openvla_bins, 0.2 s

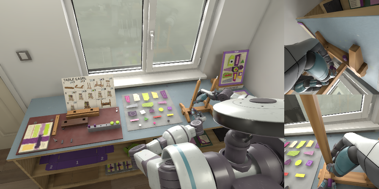R 434 51 1405, -66 59 47, -7 -67 73, 11, tips 23 42 152, 31 74 155, 6 73 155. L 433 134 1399, -18 -62 76, -89 -22 -39, 2, tips 22 -42 153, 24 -73 155, 9 -56 79. Base. Camera 1112, 2 -75 -67

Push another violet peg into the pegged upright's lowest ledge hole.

128 128 128 128 128 128 0 128 128 128 128 128 128 128 128 128 128 127 128 128 128 128 0 128 128 128 128 128 128 128 128 128 128 128 128
